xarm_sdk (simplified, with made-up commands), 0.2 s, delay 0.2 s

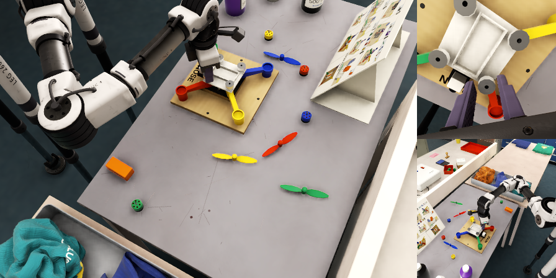R 599 102 89, 0 0 -100, 70 -71 0, 29. Base. Camera 965 -440 896, -29 40 -87, 87 48 -7
arm.set_servo_cartesian([598.7, 102.1, 89.2, -179.7, 0.0, 44.6])
arm.set_gripper_position(228)
base.move(0.0, 0.0, 0.0)

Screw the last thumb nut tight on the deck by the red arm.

arm.set_servo_cartesian([598.7, 102.2, 89.0, -179.7, 0.0, 98.4])
base.move(0.2, 0.0, 0.0)
